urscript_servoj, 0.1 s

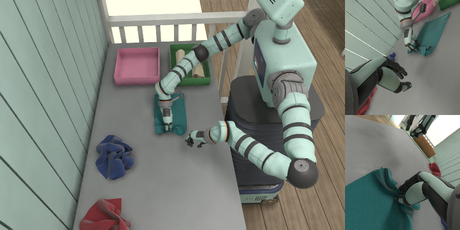R joints 67 11 -55 61 97 -70 -22, 501 113 16, 0 1 -100, 0 100 1, 2, tips 13 29 105, 18 44 105, 3 44 106. L joints 15 90 -26 138 59 -50 58, 389 272 103, 8 -4 -100, -90 42 -9, 18, tips 13 -24 104, 18 -54 105, 4 -55 105. Torso joints 237. Base. Camera 483 920 1067, 0 -65 -76, -100 2 -2
servoj([1.1750, 0.1854, -0.9656, 1.0659, 1.6942, -1.2131, -0.3808]) # right
rq_move(248) # right
set_thumb([0.013, 0.029, 0.105]) # right
set_index([0.018, 0.044, 0.105]) # right
set_middle([0.003, 0.044, 0.106]) # right
servoj([0.2639, 1.5659, -0.4543, 2.4126, 1.0374, -0.8775, 1.0091]) # left
rq_move(198) # left
set_thumb([0.013, -0.024, 0.104]) # left
set_index([0.018, -0.054, 0.105]) # left
set_middle([0.004, -0.055, 0.105]) # left
set_torso([0.237])
set_base([0.000, 0.000, 0.0000])

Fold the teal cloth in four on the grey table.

servoj([1.1810, 0.2043, -0.9596, 1.1040, 1.7040, -1.2271, -0.3536]) # right
rq_move(255) # right
set_thumb([0.013, 0.032, 0.104]) # right
set_index([0.018, 0.042, 0.104]) # right
set_middle([0.003, 0.042, 0.105]) # right
servoj([0.2625, 1.5666, -0.4536, 2.4136, 1.0362, -0.8770, 1.0100]) # left
